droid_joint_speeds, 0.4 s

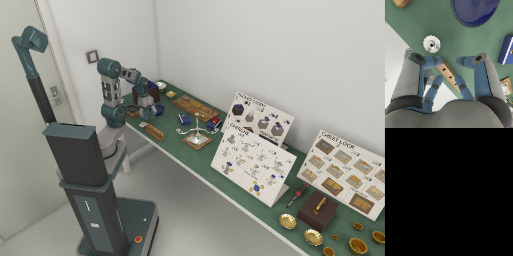R joints 10 12 -2 138 4 38 88, 469 -151 912, 6 -9 -99, -40 -92 5, 49, tips 0 -34 157, 34 0 158, 0 34 157, -34 0 158. Torso joints 581. Base. Camera -1013 -677 2001, 78 12 -62, 15 -99 0

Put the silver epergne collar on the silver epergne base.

[-0.20, -0.05, 0.44, -0.16, -0.13, -0.09, 0.26, 0.69, 0.000, 0.000, 0.000, 0.000, 0.000, 0.000, 0.000, 0.000, 0.000, 0.000, 0.000, 0.000, 0.000, 0.000, 0.000, 0.000]
